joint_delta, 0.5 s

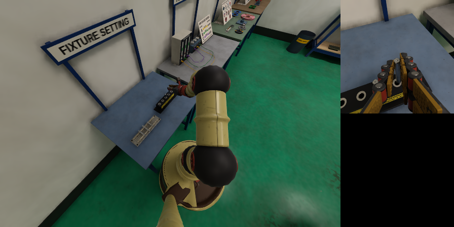R joints 40 -11 71 86 -68 -35 -140, 598 -281 163, 83 0 -56, -1 -100 -2, 11. Torso joints 262. Camera 30 148 889, 42 -32 -85, -60 -80 0

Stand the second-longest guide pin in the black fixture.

R516542482461491509519489
